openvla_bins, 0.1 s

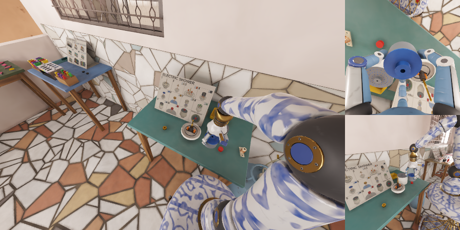R 214 131 632, 0 67 75, -89 -35 30, 71, tips 0 -44 146, 38 22 146, -38 22 146. Base. Camera 1527, 0 -66 -75

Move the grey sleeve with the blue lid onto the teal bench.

129 140 140 129 131 133 101 128 128 128 128 128 128 128 128 128 128 128 128
